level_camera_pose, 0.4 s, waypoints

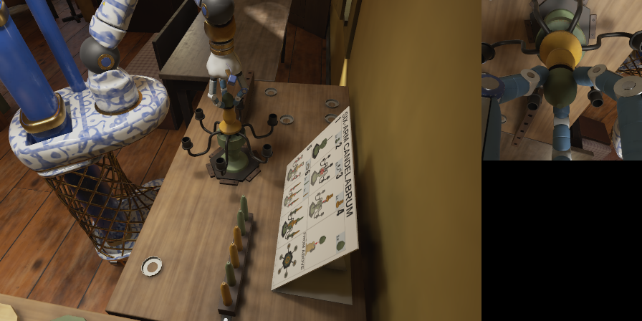R -65 524 733, 0 100 -1, -97 0 25, 28, tips 0 -23 146, 18 11 146, -19 11 145. Base. Camera 1551, -4 72 69, 100 5 0
R484631433500600499403500525028t500500500i500500500m500500500 B500500500

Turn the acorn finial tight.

R484631433500600499402500522030t500499500i501501500m499501500
